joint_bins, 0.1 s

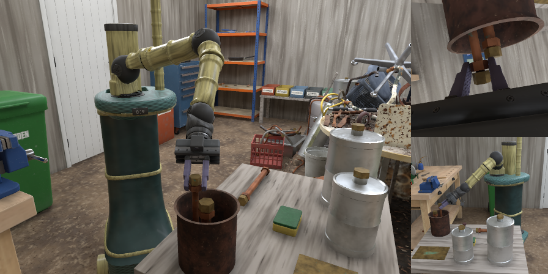R joints -50 71 -47 94 -150 12 -147, 732 120 191, 80 -29 -52, 34 94 0, 29. Torso joints 692. Camera 1298 -26 500, -91 27 -31, 29 96 0

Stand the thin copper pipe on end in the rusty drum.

126 129 126 128 130 125 129 107 128
